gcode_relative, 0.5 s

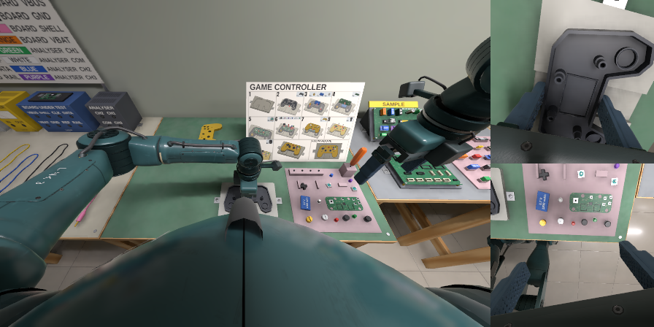R 301 -295 258, 1 0 -100, 25 -97 0, 110. L 381 -12 23, 0 0 -100, -100 2 0, 63. Base. Head 0 52. Camera 105 0 535, 62 0 -78, -1 -100 0

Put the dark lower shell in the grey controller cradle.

T2 G91 G1 X0.0 Y0.1 Z-1.9 A0.0 B0.0 C0.0 S75.2
